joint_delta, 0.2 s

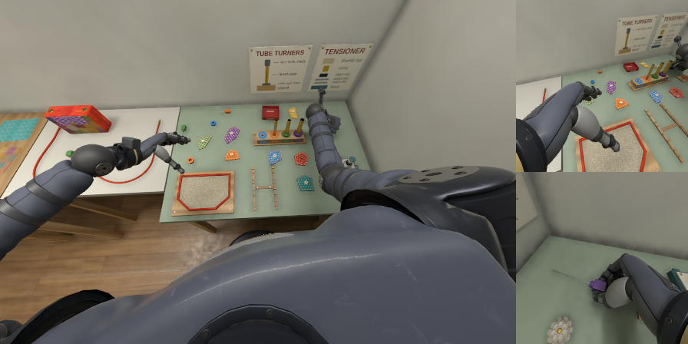R joints 24 13 14 59 -37 -74 118, 546 -544 816, 38 -22 -90, -49 -87 0, 9, tips 15 29 125, 16 63 126, 6 44 74, -9 40 66, -21 39 59. L joints 47 59 -66 117 65 -39 49, 470 111 1012, -17 -54 -83, -96 30 0, 96, tips 15 12 123, 21 -106 124, 4 -106 125, -13 -107 122, -28 -104 102. Torso joints 810. Base. Camera 108 -20 1499, 41 -15 -90, -33 -94 0

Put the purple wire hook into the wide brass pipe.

R500500500500500500500491t501511497i501489496m500500497r499500497l501500497 B500500500
